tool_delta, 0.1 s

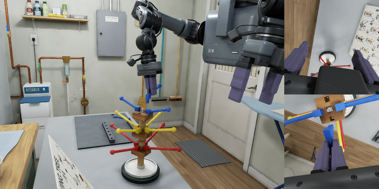R 49 206 864, 15 98 -12, -75 19 64, 8. L 257 116 476, -15 99 1, -90 -13 -41, 94. Base. Camera 550, 1 24 97, 100 -4 0

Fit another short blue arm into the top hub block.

R503500503500501500492 L500500500 B500500500
